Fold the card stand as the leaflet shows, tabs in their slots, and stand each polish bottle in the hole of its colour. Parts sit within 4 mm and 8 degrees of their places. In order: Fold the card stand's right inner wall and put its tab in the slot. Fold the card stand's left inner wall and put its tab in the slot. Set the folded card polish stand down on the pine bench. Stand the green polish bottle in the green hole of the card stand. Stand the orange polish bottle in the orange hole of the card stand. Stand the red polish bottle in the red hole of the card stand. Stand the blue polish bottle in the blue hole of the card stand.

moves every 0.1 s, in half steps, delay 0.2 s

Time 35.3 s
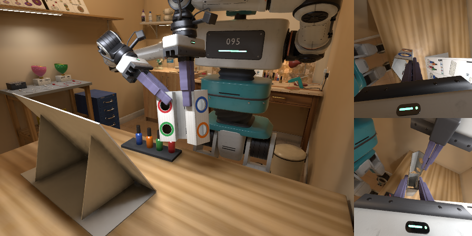C520 R496544401572561467471483406034e433523494 L507543387506598481432491427002e574479376

R503502503497494503500 L501504524500560489500e496498504
R504502501499496504500 L501504521501554490500e494500503
R503500500500496503500 L501504518501550490500e496502501
L501502516501544490500
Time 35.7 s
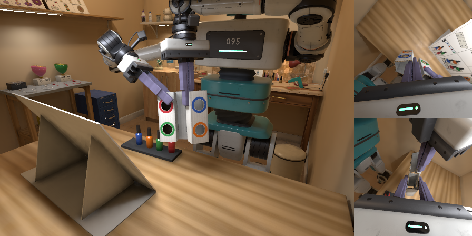C520 R496544401572562468475480405034e433523493 L507544393505598479405498469002e573480377

L503502511501542490500
L503502508503542492500
L504502510501532493500
L501502513501520496500
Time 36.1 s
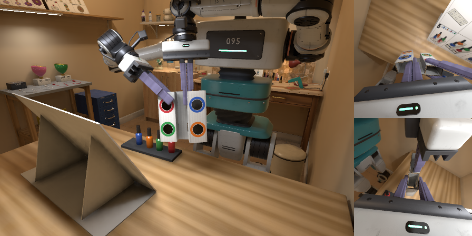C520 R497544401572562469477480405034e433523493 L507545396504598479400505504002e572481377

L496502513500510497500
L492502509500506500500
L490500504
L489500503
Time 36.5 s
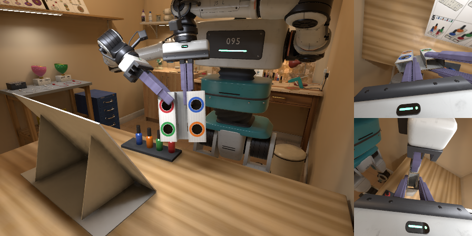C520 R497544402572563470477480405034e433523492 L508545398504598479403509521002e571482377

L489500506
hold
L501500507
L507500507
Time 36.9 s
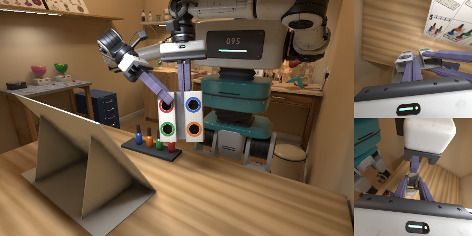C520 R496544402572563470477480405034e433523493 L506546399504598479403509522002e570482378

L506498497
L500498489
L499498490
hold
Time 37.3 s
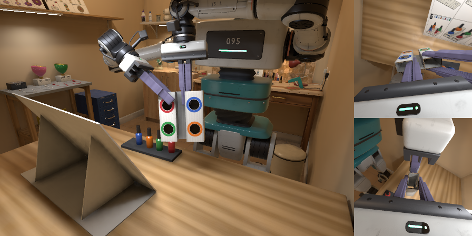C520 R497544402572563470478480405034e433523492 L507546399504598479403509522002e570482378

L501498496
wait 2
L501500501
L501500504500498500514
L503500506
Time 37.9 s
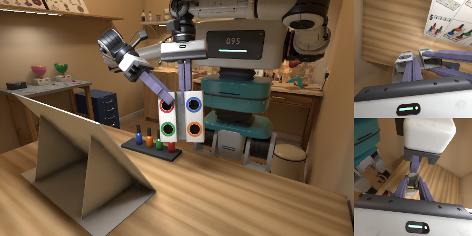C520 R497544401572563469477480405034e433523492 L506546398504598479403509523002e570482378

R499502501499498501500 L503500503499498501500
R499502501497498503500 L503502503497498503500
R499502501497498503500 L501500501497498503500
R501500501497498503500 L500498503497498503500
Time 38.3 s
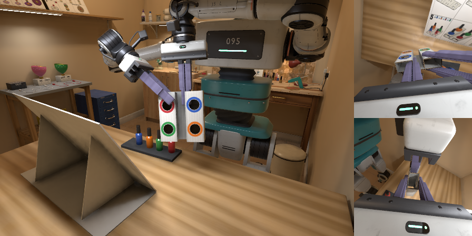C520 R497544402572563470478480405034e433523492 L507546399504598479403509521002e570482378

R501502501496498501500 L501494504496498501500
R501502501496496501500 L500482508496496501500e499480510
R500502503497496503500 L500468511497496503500
R500500503497496503500 L501454516497496503500
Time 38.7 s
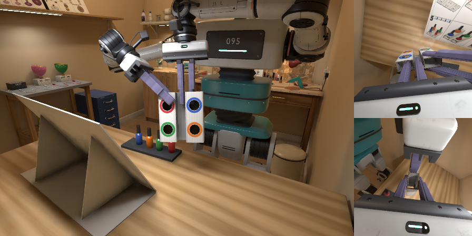C520 R497545402571563469480477405034e433523493 L507545400503597476402507520016e570481378

R500500503496496501500 L504448518500496503540e503462517
R501502504494496503500 L511454514517494500540e518476499
R503502503496496504500 L521468507538494496540e532508473
R503502500497496503500 L525484497552494493540
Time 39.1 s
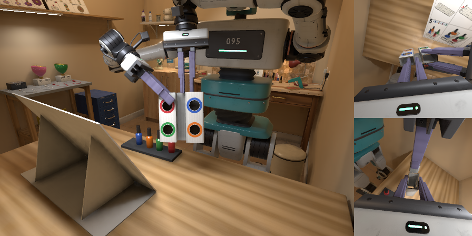C520 R497545402571564470483474405034e433523493 L507536403501597475401506516016e570474381

R501502501497496503500 L524498490559492494531
R500502503496496501500 L517508489562492494500
R500502503496496501500 L510518490562494494500
R500502503496496501500 L503538489557494494500
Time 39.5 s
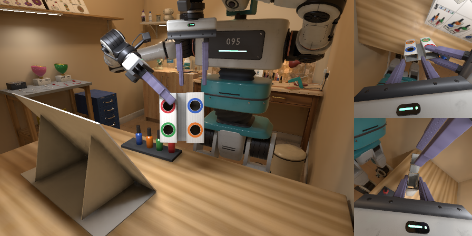C520 R497545403570565470487471405034e433524493 L512532403505599510401504513056e578481373

R500502503497496503500 L501558487549494496500
R500500503497496503500 L503568492541494498500e511576486
R500500503496496501500e500496503 L503572494531496500500e511564491
R500500503496496501500 L501562499517496500500e510550496
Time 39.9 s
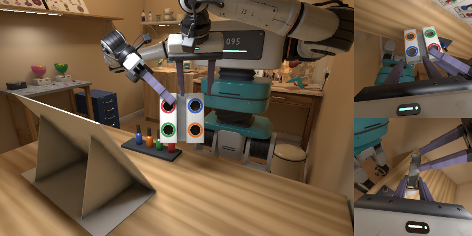C520 R497546404570565470490468406034e433524494 L513540401507586551401503510066e582499367

R500502503 L501546504507496501500e510530496
R501504501499498501500 L501528507
R501502501497498503500 L500512506499498501477
L500504503
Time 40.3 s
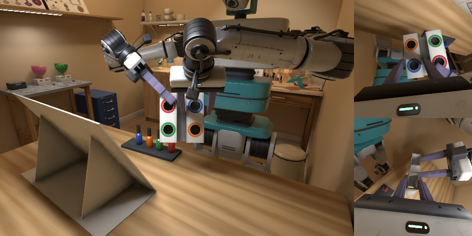C520 R498546404570565471493465407034e433523494 L514553400506576565400501507066e584510366

hold
hold
hold
hold
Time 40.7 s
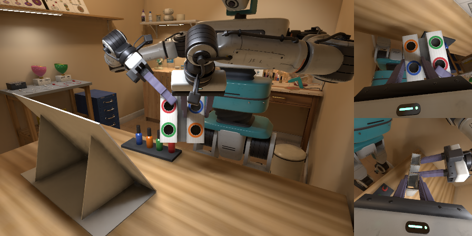C520 R498546404569565470494464407034e433523494 L514554401504576564400501506052e585511366

R497500500500500500500
hold
hold
R499498501500500500522
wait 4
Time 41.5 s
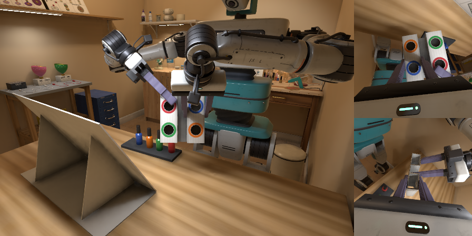C520 R498546404570565470494464407034e433523494 L514554401505576564400501506052e585511366

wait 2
R497498500
R490490504
R480480509
R470470513
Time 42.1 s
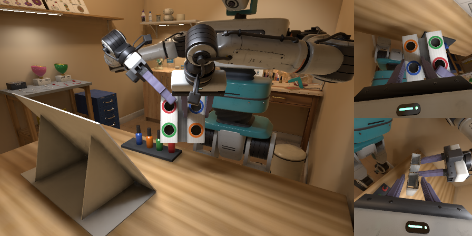C520 R497546405570565470494464407056e433523494 L514554401505577564400501506052e585511366

R462462519
R456454521
R453452521
R459460516 L500502500499500499500
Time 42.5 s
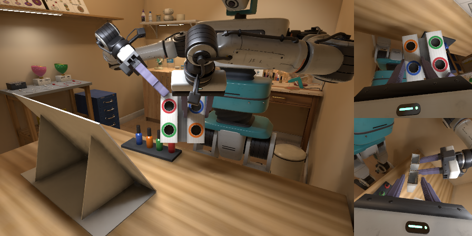C520 R491540407570565470494464407056e433521497 L514554401505577564400501506052e585511366

R472474511 L501502499
R477484511503500500500 L503512492490500499500
R473486516504502501500 L507526479477500497500
R475494517507502501500 L510540470465500496500
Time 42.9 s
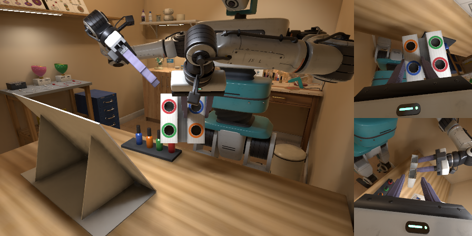C520 R483531411570565470494464407056e432517500 L514555401505577564400502506052e585511366

R483506517508504503500 L513552465452498494500
R492518514510504504500 L511558463446498495500
R499526513511504506500 L508556466446498497500e496470501
R501532510513506504500 L506556472445498499500
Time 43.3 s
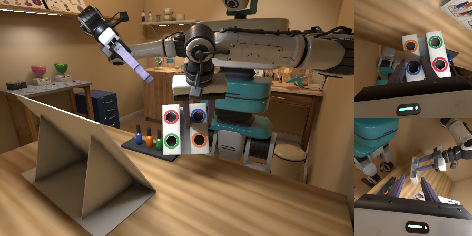C520 R478530414568567472493468406056e432516502 L516563395507590542400506505052e586507365

R506536508511506503500e500494511 L503556475445498499500
R510538507510506504500e500494508 L500556480445498502500
R511538506510506504500e501506504 L499556484446496503500
R511538506510506504500e501506501 L494554489451496504500
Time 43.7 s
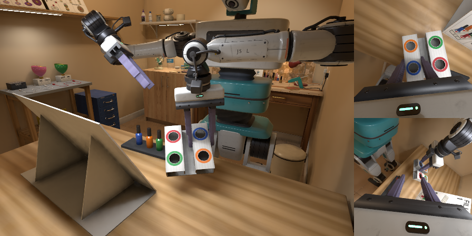C520 R478537417565572475490476403056e432515504 L517576389509600502400509500052e583502366

R511538506510506504500 L491554494455496506500
R510534504507504504500 L492554500462496507500
R508526503506502503500 L493554501472498506500
R507516501504502501500 L494546500482498504500
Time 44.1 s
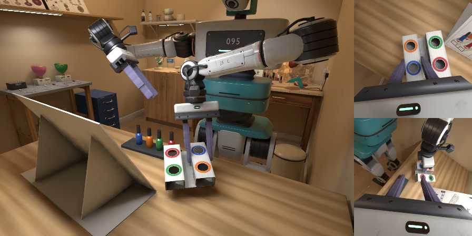C520 R481545418562576478486483402056e432516504 L516588386507594465400505494052e573502372

R503508500 L497532500
L499520501499500501500
R500500500 L499512501
L500506500500500500514
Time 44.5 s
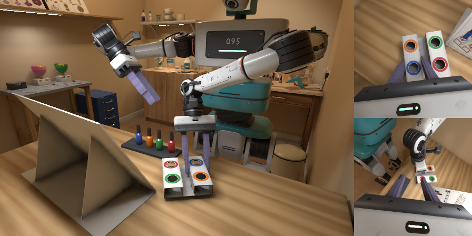C520 R482549419561577480485486402056e432517504 L515598386504587451400501492052e566508377

hold
hold
hold
hold
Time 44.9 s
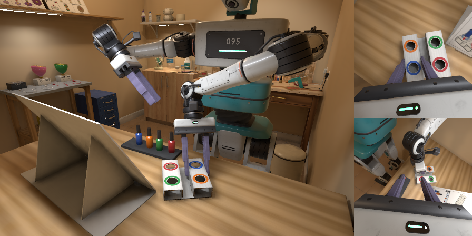C520 R482549419560577480485486402056e432517504 L515599386504587451400500492052e566509377

hold
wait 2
L501486504
R500502500 L503466508
R501506501501502501500 L510436510
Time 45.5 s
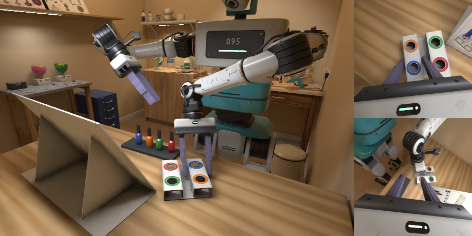C520 R482549419560577480485486402056e432517504 L515599386504587452400500492066e566509377

R501512504503502503500 L524414513
R501522510506502503500 L545404511e532436482
R501532513507504504476 L568406508
R504544518510508507500 L591422503500500497500
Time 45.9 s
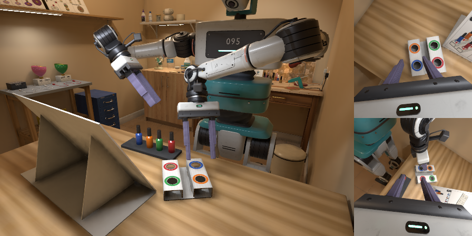C520 R482551419559578480484487402056e432517505 L519584389504587452400500492066e568501375

R504556524513510510500 L600442495
R504574530516510510500 L582464494
R503584531517510511500 L555482496499498496500
R501570524511508508500 L527494499500498494500
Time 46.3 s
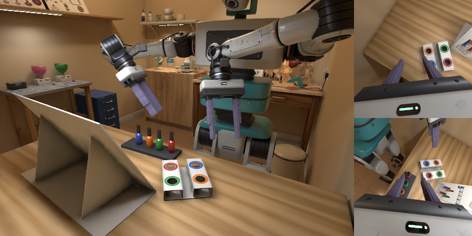C520 R483562424554583483479494402048e433518507 L538569389503587451400500493066e582490369

R500544511
R500520503 L501500499
R500506500
hold
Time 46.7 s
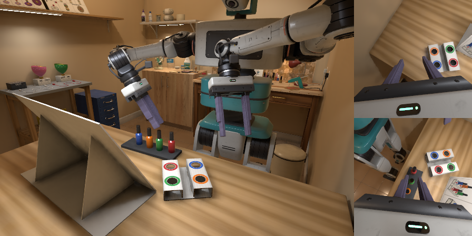C520 R483575428549586487474500403032e434519510 L543567389505587452400502492066e587488367

hold
R503500500500498503500
R506502500501492504500
R507508499500486506500
R507514499500480508500
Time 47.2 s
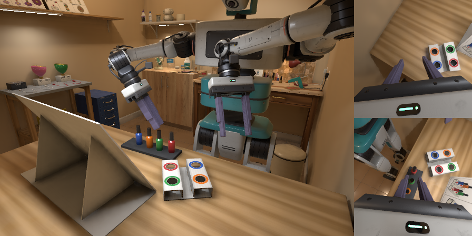C520 R484575428549586487475499403032e434520510 L543567389506587452400502492066e587488367

R504522501501474510500
R500526503501472510500
R497528503501476510500
R497528503501480510500
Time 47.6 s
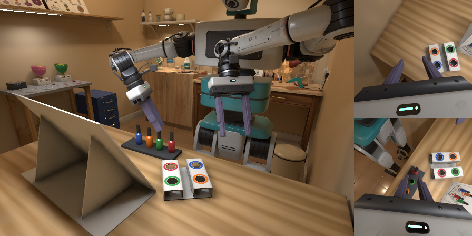C520 R485578428545589494490499401032e433523503 L543567389506587452400502492066e587488367

R499526501500488506500
R500524500
R501514501
hold
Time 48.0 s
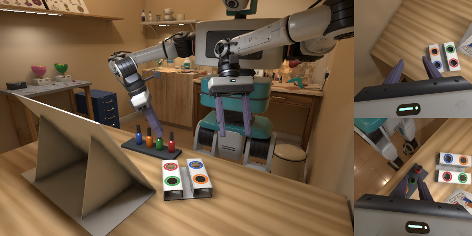C520 R484584428540592502505500400032e434526499 L543567389506587452400502492066e587488367

hold
R500500500500500500468
hold
R499502499
hold
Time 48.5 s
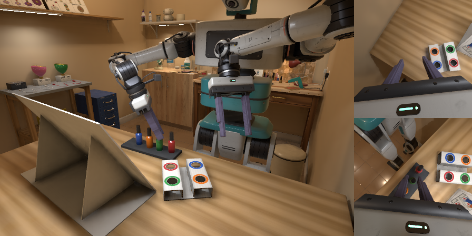C520 R485586428540592502505500400032e434527499 L543567389506587452400502492066e587488367

hold
hold
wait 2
R501486501
R503472497
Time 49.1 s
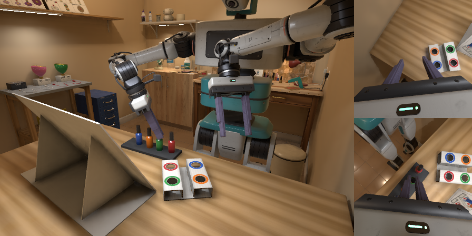C520 R484586428540592501505500400015e434527499 L543567389506587452400502492066e587488367

R506456477500504500500e496486476
R510448453500510500500
R515464422500516500500
R524488397500518500500
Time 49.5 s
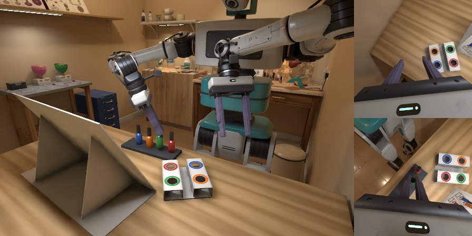C520 R485581426540592501503499400015e434525497 L543567389506587451400502492066e587488367

R527500385500520500500
R525500384499520501500
R524500385497520500500
R524500388497520500500
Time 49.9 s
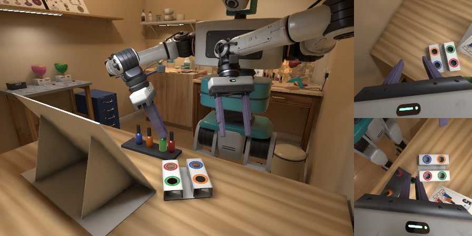C520 R490576406540592497491501400015e437528477 L543567389506587452400502492066e587488367

R522500395499520501500
R520502407499518501500
R514508435
R506514466497504500500
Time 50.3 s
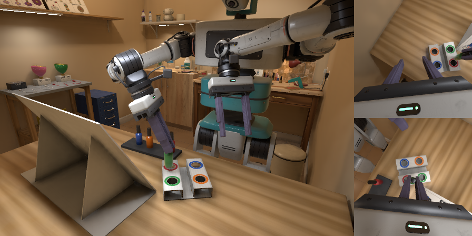C520 R495576382539592492477501403015e445529458 L543567389506587451400502492066e587488367

R499510487
R500504497
hold
hold
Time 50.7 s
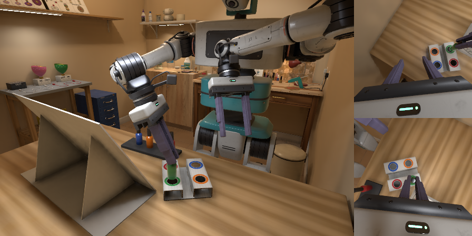C520 R497578373538592489472500404015e449529451 L543567389506587451400502492066e587488367

R500504500
R500510500
R500518500e499500501
R500524500
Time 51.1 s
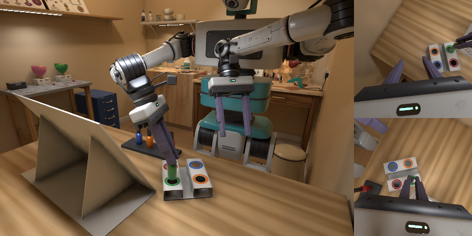C520 R497578373538592488472500404015e449529451 L543567389506587452400502492066e587488367

R499528499
R500532500
R500530500
R500522500499500501513
